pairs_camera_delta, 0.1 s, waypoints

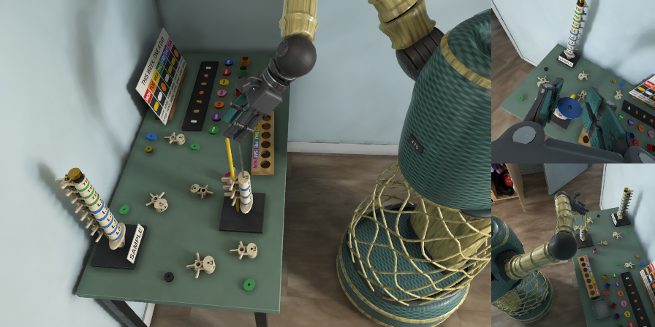R -28 -95 927, -59 58 56, -15 -76 63, 44. Base. Camera 1063, -7 -64 -77

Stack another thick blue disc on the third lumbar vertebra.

position x=+3 y=+25 z=+31 grip=-9
